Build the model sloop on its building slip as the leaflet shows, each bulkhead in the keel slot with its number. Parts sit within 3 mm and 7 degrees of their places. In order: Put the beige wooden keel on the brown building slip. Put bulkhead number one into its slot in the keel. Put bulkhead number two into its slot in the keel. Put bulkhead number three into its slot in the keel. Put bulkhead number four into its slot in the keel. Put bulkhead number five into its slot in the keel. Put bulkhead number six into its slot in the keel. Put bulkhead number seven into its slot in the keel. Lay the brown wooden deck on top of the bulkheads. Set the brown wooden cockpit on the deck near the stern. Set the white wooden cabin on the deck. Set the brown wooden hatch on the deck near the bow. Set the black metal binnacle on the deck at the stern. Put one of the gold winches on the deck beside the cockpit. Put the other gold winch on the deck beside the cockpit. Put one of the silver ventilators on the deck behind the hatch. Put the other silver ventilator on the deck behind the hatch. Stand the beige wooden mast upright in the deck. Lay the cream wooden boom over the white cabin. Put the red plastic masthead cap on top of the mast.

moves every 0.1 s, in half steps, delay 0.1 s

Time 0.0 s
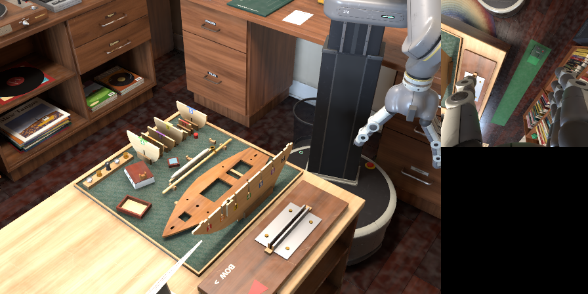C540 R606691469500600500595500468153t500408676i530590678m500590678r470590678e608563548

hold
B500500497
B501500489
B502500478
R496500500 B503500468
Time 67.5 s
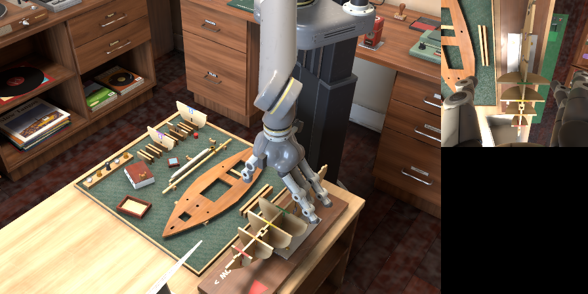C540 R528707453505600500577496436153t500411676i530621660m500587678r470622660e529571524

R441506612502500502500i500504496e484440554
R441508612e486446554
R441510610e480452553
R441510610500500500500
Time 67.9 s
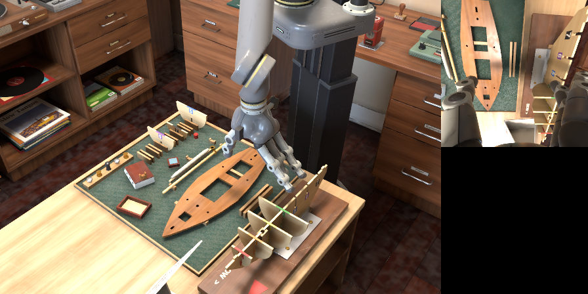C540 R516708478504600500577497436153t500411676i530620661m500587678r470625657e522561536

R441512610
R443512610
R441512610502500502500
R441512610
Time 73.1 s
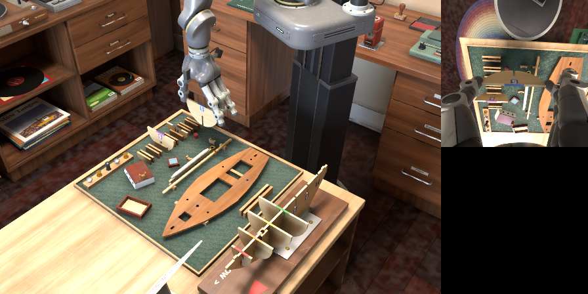C540 R486713544501600499577499436128t500423676i530602674m500574678r470600675e503551567

R561480396
R561482398
R561482398
R561480398
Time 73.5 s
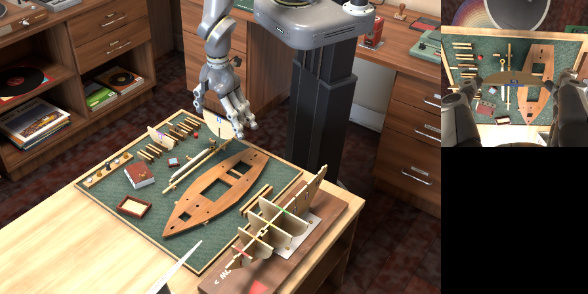C540 R500708521501600500577499436128t500422676i530602674m500574678r470600675e515549556

R561480396
R563482398
R561484398e553502466
R561482398e553504464
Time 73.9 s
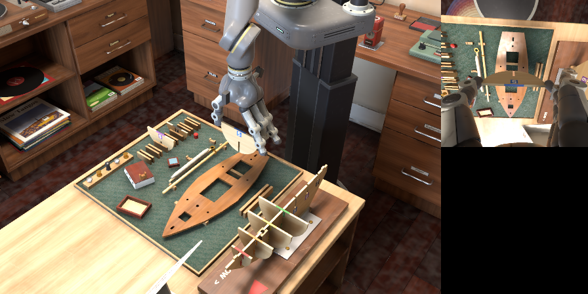C540 R514703498501600500577499436128t500422676i530602674m500574678r470600675e524551547

R561482396498500498500e547508467
R563482396
R563482398
R561480398
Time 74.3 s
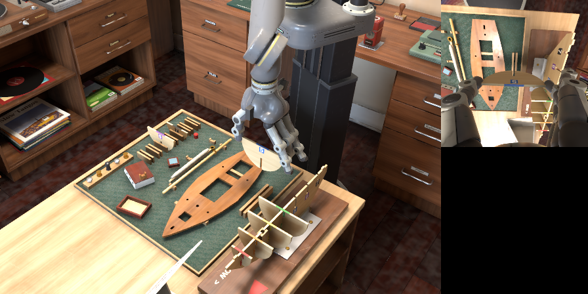C540 R528698476501600499577499436128t500422676i530602674m500574678r470599675e532555538

R561482396
R559482400
R548486419
R534492443
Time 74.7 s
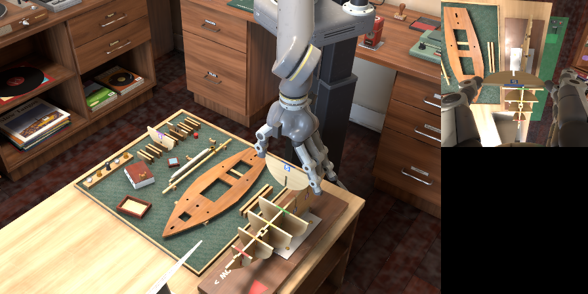C540 R541694455501600500577499436128t500422676i530602674m500574678r470599675e539562529

R515500470
R500504490
R496506498
hold
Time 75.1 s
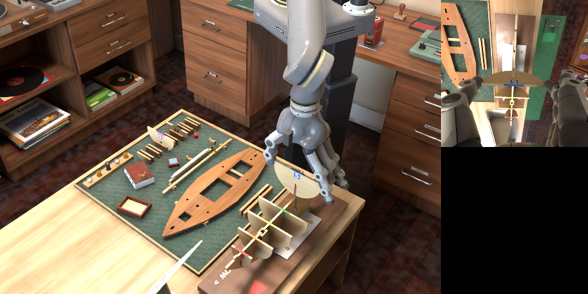C540 R543694451501600499577498436128t500422676i530602674m500574678r470599675e540564527

R498504500
hold
hold
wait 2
R498508500
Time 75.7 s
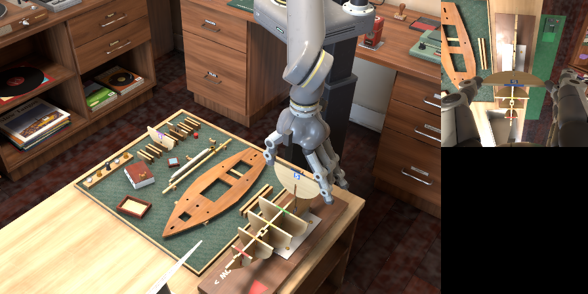C540 R543694451501600499577498436128t500422676i530602674m500574678r470599675e540564527

R496514500500502500500
R496514500
R498512500
R498508500
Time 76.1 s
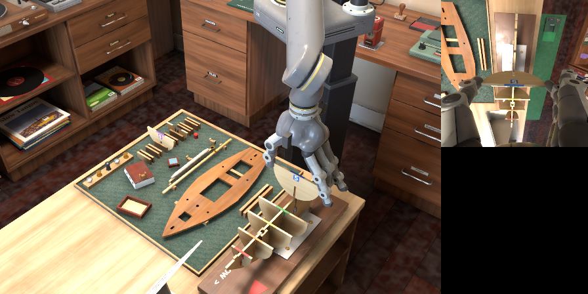C540 R543696451501600499576498435128t500422676i530602674m500574678r470599675e540565527

R498508498
R498506498
hold
R498502500
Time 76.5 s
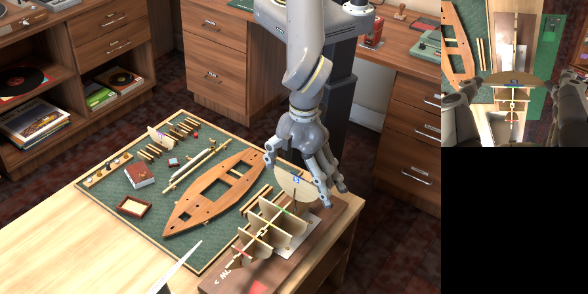C540 R543697451501600499576498435128t500422676i530602674m500574678r470599675e540565526

hold
hold
R498534500
R498560502
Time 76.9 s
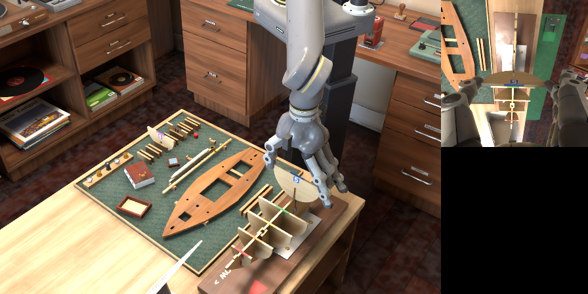C540 R543700451501600499576498435128t500422676i530602674m500574678r470599675e539567525

R498550500
R500522498
R500508500
R498508502
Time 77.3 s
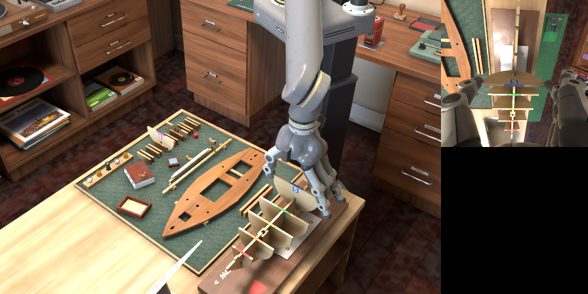C540 R543706451501600499576498435128t500423676i530602674m500574678r470599675e539570523

R496510500
hold
hold
hold
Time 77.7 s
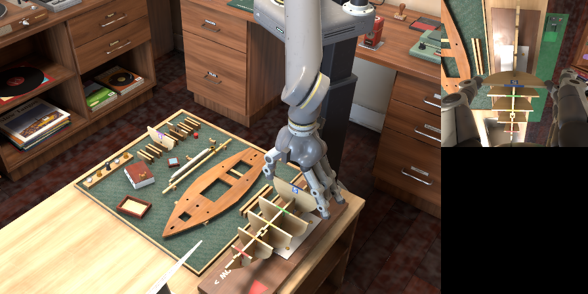C540 R543707452501600499576498435128t500423676i530602674m500574678r470599675e539570522

R498502498
hold
R498498498
R498490500
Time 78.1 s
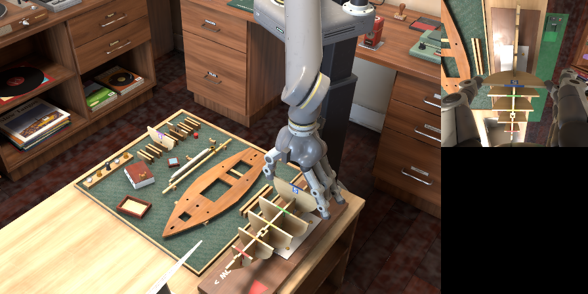C540 R543707451501600499576498435127t500423676i530602674m500573678r470599675e539570522

R498488500
R498494500
hold
hold
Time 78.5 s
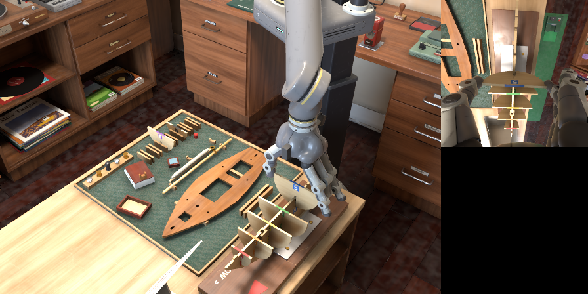C540 R543705451501600499576498435126t500423676i530602674m500573678r470599675e539569523

hold
hold
R496506498
R496510498502498502500
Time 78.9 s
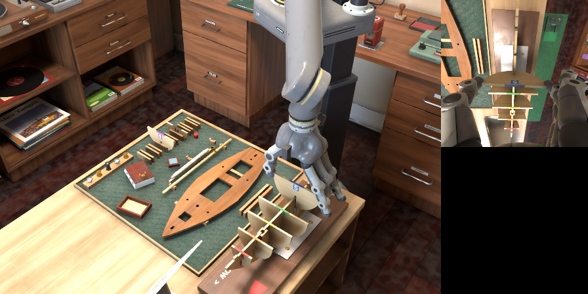C540 R543705451501600499576498435126t500424676i530602674m500572678r470599675e539569523

R496512500
R498510500
R498508498
R498508498
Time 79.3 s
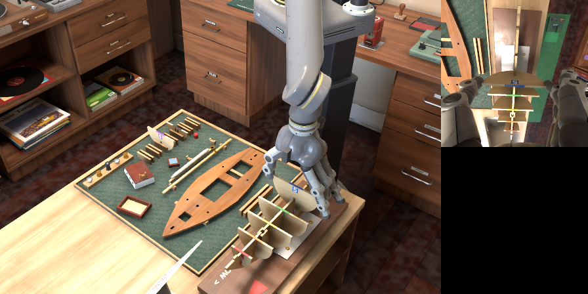C540 R543707452500600500577499436126t500424676i530602674m500572678r470599675e540571522

hold
R498506500
R498504500
hold
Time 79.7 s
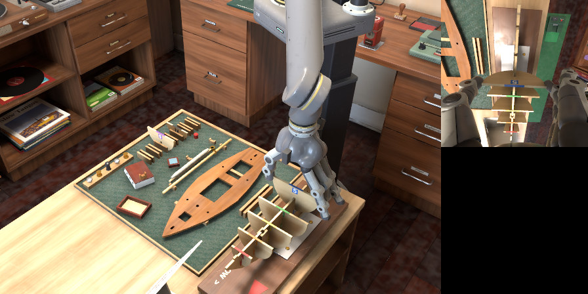C540 R543708452500600500577499436127t500423676i530602674m500573678r470599675e540571522

hold
R498532498498500502500
R500558498498500504500
R500550500
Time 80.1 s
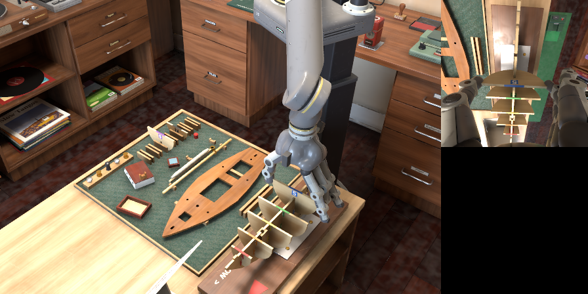C540 R543714452499600499577500436128t500423676i530602674m500574678r470599675e540574519

R498524498498500502500
hold
hold
hold
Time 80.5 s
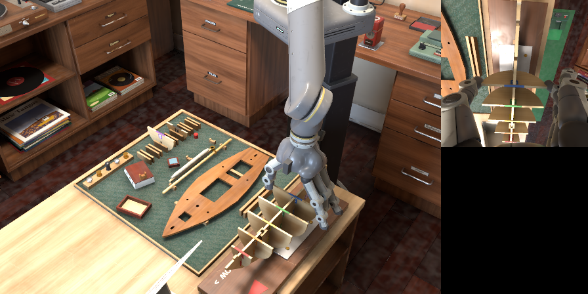C540 R543716451498600498577500436128t500423676i530602674m500574678r470599675e541575519

hold
Rt500507502i500505497m500489502r500499500
Rt500502501i500502499m500496501r500499500
R498504500t500499500i500501500m500501500r500501500
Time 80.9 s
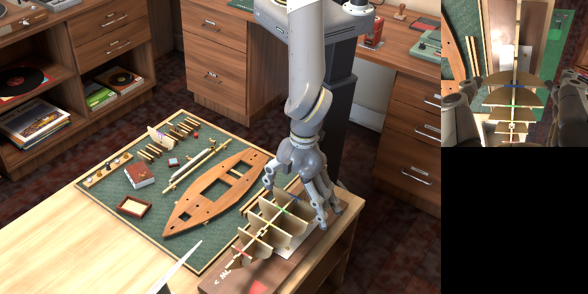C540 R543716451498600498577500436129t500422676i530603673m500574678r470598675e541575519

R498502500t500498500i500499501m500502500r500501500
Rt500497500m500503500
R498496498t500496500m500504500
R498474498t500494500i500509494m500507500r500512493
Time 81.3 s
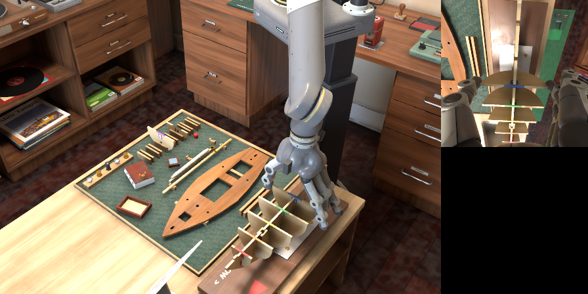C540 R543716451498600498577500436136t500419676i530600675m500578678r470600675e541575519

R494452502t500496500i500512492r500514491
R473446521i500518487r500512492e503448536
R451452543t500499500i500513491r500513490e491444544
R424474564502500498500r500514489e471448549
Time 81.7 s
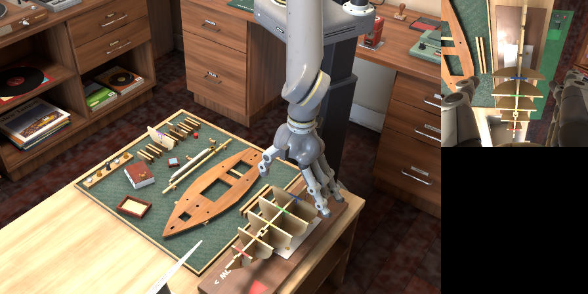C540 R538705456498600498577500436146t500415676i530614666m500584678r470612667e539566526

R408496579i500505496
R401510585i500507494r500505496
R403516585i500507494r500503497
R403522585
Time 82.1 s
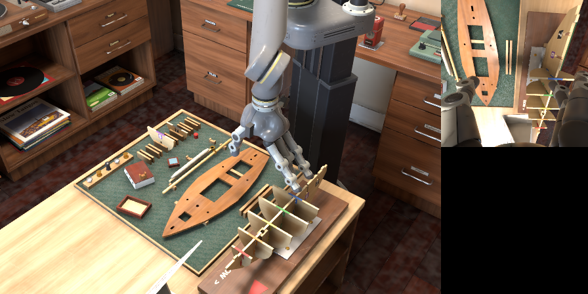C540 R518705475499600498577500436146t500414676i530622659m500584678r470623659e528559535

R403526585502500498500
R403528585r500504497
R403528585
R404528583r500502498
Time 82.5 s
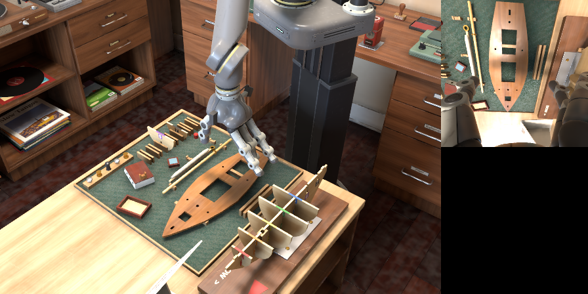C540 R497710494500600499577499436146t500414676i530624657m500584678r470624657e514559543

R404528583
R403528585
R403528585500500498500
R403530585e445508548
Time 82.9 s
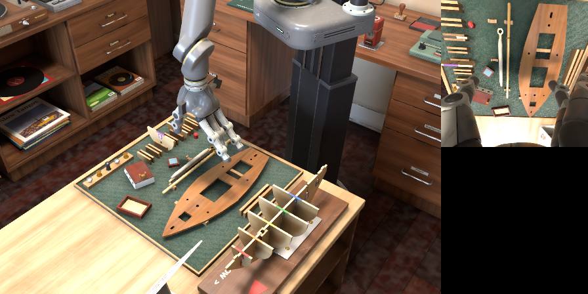C540 R477716513501600499577499436146t500414676i530624657m500584678r470625657e499561553

R404528583
R406528581
R406528581
R424524568
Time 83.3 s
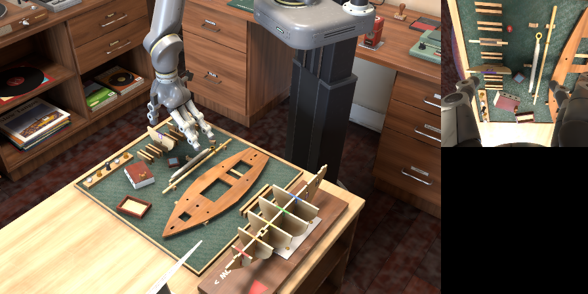C540 R456722532501600499577498436146t500414676i530624657m500584678r470625657e485566565

R445516546
R471512521
R490510506502502500500
R498508498
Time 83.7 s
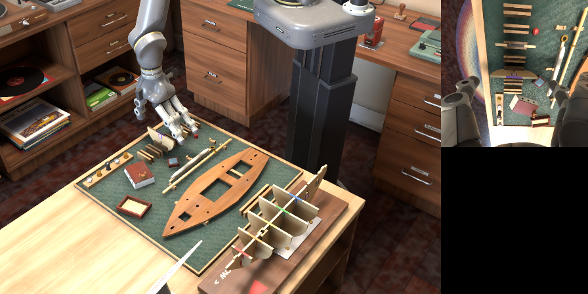C540 R449724539501600499577498436146t500414676i530624657m500584678r470625657e481569569

R498506498
hold
hold
hold
R498508498t500505500m500495500
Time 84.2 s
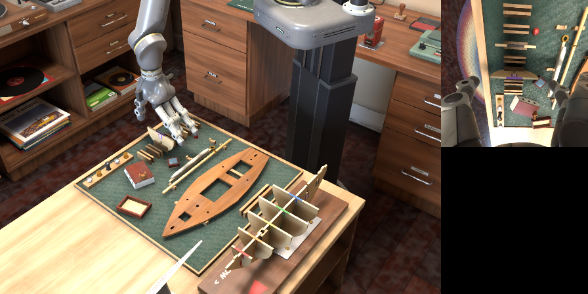C540 R449725538501600499577499436146t500414676i530624657m500584678r470625657e481569569

R498512498
R498514500t500504500m500495500
R498516500t500503500m500495500
R498524500
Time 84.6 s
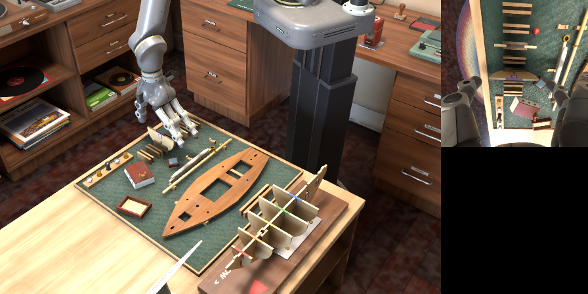C540 R449727538501600499576499436134t500420676i530624657m500577678r470625657e480571568

R498530498t500502500
R498528498
R498518500t500502501i500499500m500494501r500498501
R498510500t500502500i500500499m500499500r500499500
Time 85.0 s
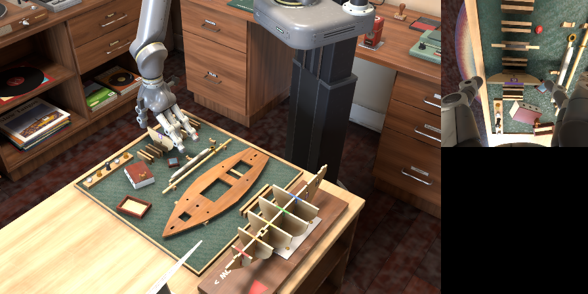C540 R449732538501600499576499436129t500422676i530624658m500573678r470624657e478575566

Ri500500499m500496500r500500501
Ri500502499m500503499r500502499
hold
Rt500503500m500496500
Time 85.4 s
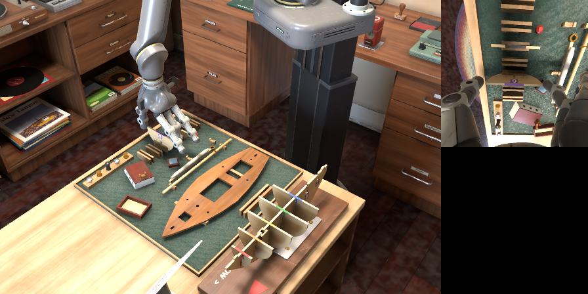C540 R449732538501600499577499436127t500423676i530626656m500573678r470625656e478575566

R498504500t500505499m500495500
R498506500m500495500
Rt500503500m500495500
Rt500502500m500495500
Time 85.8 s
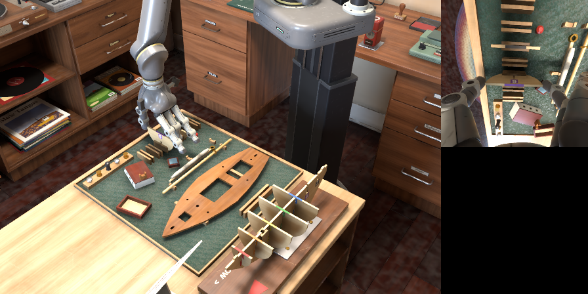C540 R449732538501600499577499436116t500428676i530624658m500568678r470625657e478575566

Rt500503500m500494500
Rt500501500m500497500
Rt500504501i500498501m500492501r500497502
R498502498t500508501i500494505m500486501r500493506
R498498498t500509501i500491507m500486501r500493506
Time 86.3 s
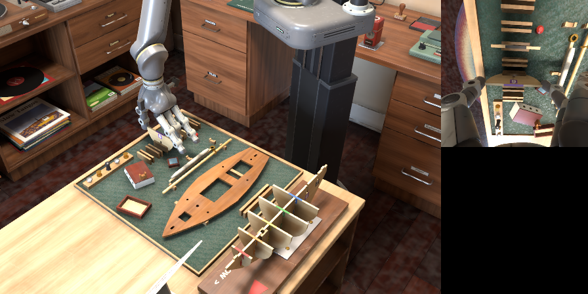C540 R449732538501600499576499436114t500428676i530621660m500565678r470622659e478575566

R498490498t500512501i500493506m500484500r500492506
R498476500i500495503r500492506
R502464496i500498502r500492506
R525458479i500496502r500492505
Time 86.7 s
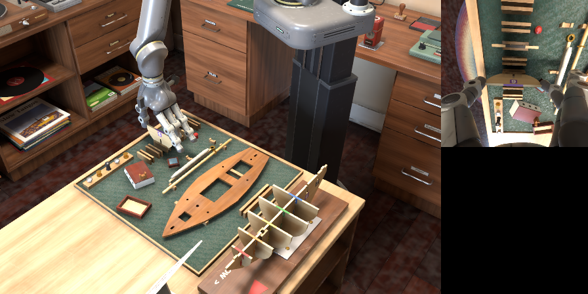C540 R450728538501600499577499436112t500429676i530610669m500564678r470613666e480571568

R553458458i500493504r500492505
R580462438r500494504
R594468429i500493504r500493504
R598472425
